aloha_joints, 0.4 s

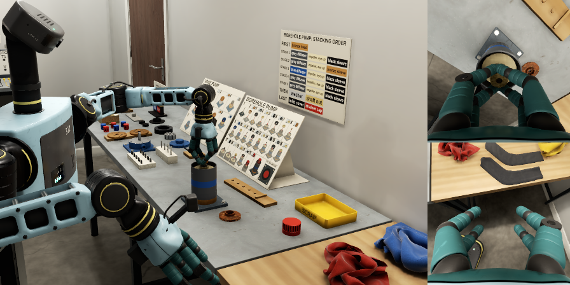R joints 83 96 -75 127 -93 57 -76, 476 -329 240, 60 22 -77, 34 -94 0, 56, tips 19 -36 131, 19 36 131, -19 36 131, -19 -36 131. L joints 39 87 -35 98 -92 95 -11, 412 482 159, 0 0 -100, 93 -36 0, 0, tips 20 2 128, 19 -7 130, -19 -5 129, -19 6 130. Torso joints 699. Base. Camera 549 -1050 708, -6 95 -30, 100 7 0
[0.689, 1.513, -0.617, 1.716, -1.601, 1.651, -0.184, 0.00, 0.020, 0.002, 0.128, 0.019, -0.007, 0.130, -0.019, -0.005, 0.129, -0.019, 0.006, 0.130, 1.454, 1.676, -1.311, 2.221, -1.629, 0.995, -1.326, 0.51, 0.019, -0.036, 0.131, 0.019, 0.036, 0.131, -0.019, 0.036, 0.131, -0.019, -0.036, 0.131, 0.699, 0.000, 0.000, 0.000]

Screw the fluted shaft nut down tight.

[0.684, 1.515, -0.606, 1.718, -1.601, 1.650, -1.205, 0.00, 0.019, -0.018, 0.114, 0.019, 0.030, 0.101, -0.019, 0.029, 0.101, -0.019, -0.029, 0.102, 1.453, 1.676, -1.312, 2.219, -1.629, 0.994, -1.327, 0.51, 0.019, -0.037, 0.131, 0.019, 0.037, 0.131, -0.019, 0.037, 0.131, -0.019, -0.036, 0.131, 0.699, 0.000, 0.000, 0.000]
